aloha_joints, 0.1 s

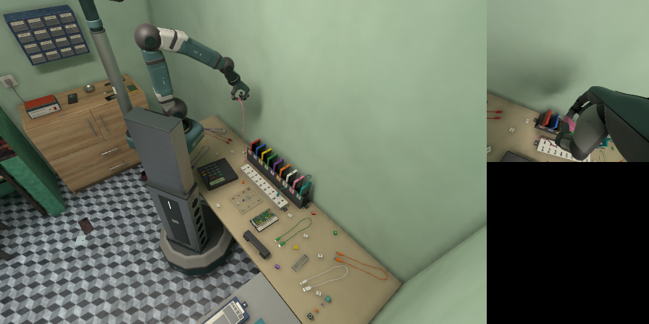R joints 41 -13 138 29 7, 332 -212 472, -9 18 -98, 67 -72 -19, 4, tips 19 33 106, 18 58 108, 7 46 63. Torso joints 806. Base. Camera -754 -691 1249, 64 26 -73, 39 -92 1
[0.717, -0.233, 2.411, 0.508, 0.123, 0.04, 0.019, 0.033, 0.106, 0.018, 0.058, 0.108, 0.007, 0.046, 0.063, 0.806, 0.000, 0.000, 0.000]

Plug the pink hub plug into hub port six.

[0.717, -0.232, 2.416, 0.499, 0.116, 0.00, 0.020, 0.045, 0.102, 0.021, 0.046, 0.101, 0.007, 0.046, 0.063, 0.806, 0.000, 0.000, 0.000]
